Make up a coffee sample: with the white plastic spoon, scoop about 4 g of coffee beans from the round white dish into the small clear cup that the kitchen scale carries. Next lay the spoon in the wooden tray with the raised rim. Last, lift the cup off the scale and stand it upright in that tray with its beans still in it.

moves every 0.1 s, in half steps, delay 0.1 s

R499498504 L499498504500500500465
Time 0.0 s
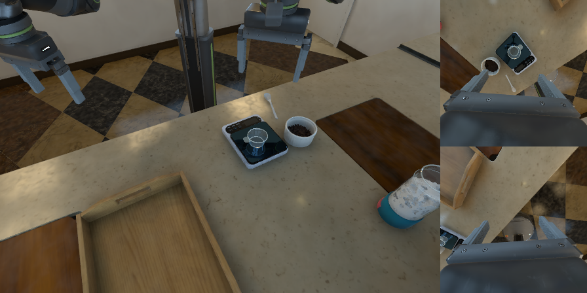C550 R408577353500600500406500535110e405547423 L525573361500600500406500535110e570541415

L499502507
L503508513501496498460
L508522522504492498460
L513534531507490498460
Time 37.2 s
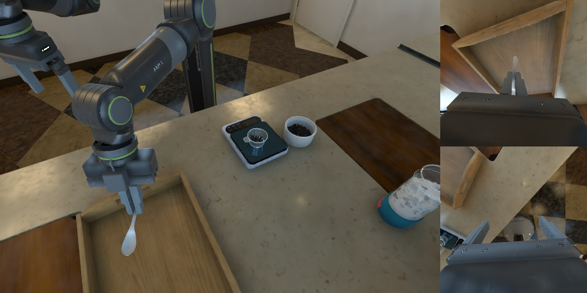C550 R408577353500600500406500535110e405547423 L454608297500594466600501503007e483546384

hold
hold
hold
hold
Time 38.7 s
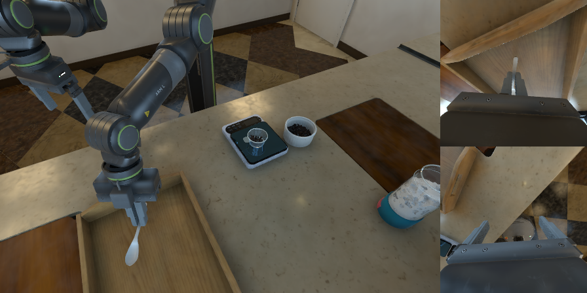C550 R408593353500600500406500535110e405561423 L453623297500594467600500500007e482557383

R499518504e494524492 L501514506e498528496
Le497506495
L501496506
hold
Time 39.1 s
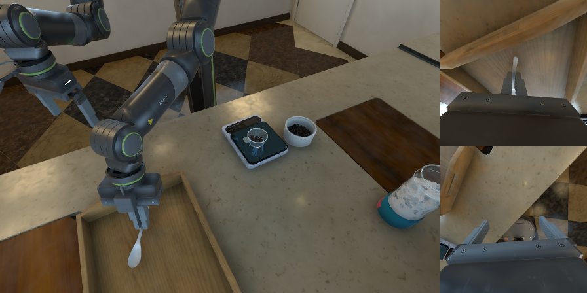C550 R408595353500600500406500535110e405564423 L453625297500594467600500500007e482562383

hold
hold
L501500506
L501502506
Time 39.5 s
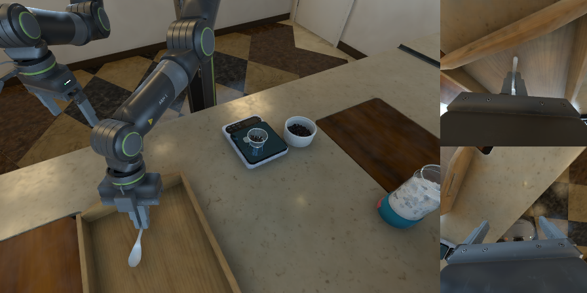C550 R408595353500600500406500535110e405564423 L454626297500594467600500500007e482562383

L501506506
L499510507
L499510507500502500500
L501506506
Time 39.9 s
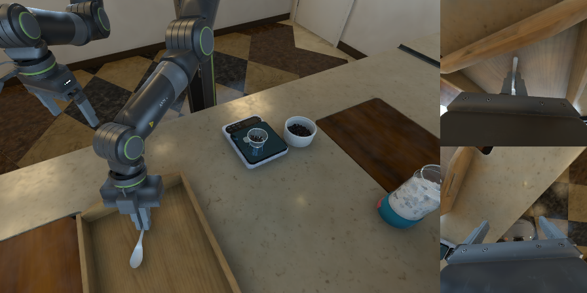C550 R408595353500600500406500535110e405564423 L453628297499594467600500500007e481561383

L501502506
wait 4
L502496507500500500519
hold
hold
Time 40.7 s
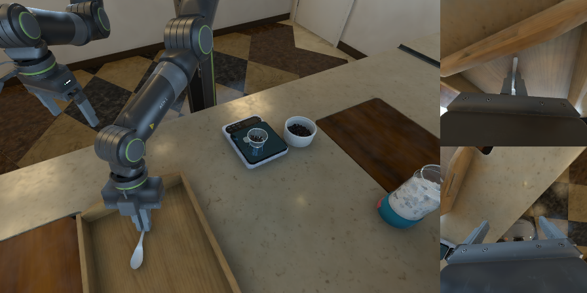C550 R408595353500600500406500535110e405564423 L454629297499594467600500499007e481561382

hold
hold
hold
L499494507
